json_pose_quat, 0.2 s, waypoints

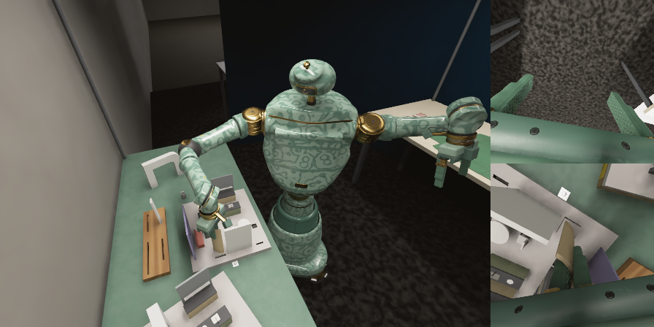R 517 -311 151, 0 -1 -100, 96 -26 0, 6. L 313 453 367, 20 16 -97, -60 80 0, 110. Base. Camera 1015 -50 908, -76 -19 -62, -21 98 -5
{"right": {"position": [0.517, -0.311, 0.151], "rotation": [0.003, 0.795, 0.606, -0.004], "gripper": 0.006}, "left": {"position": [0.313, 0.453, 0.367], "rotation": [0.122, -0.313, 0.941, 0.043], "gripper": 0.110}, "base": [0.000, 0.000, 0.000]}

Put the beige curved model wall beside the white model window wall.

{"right": {"position": [0.517, -0.311, 0.145], "gripper": 0.000}}
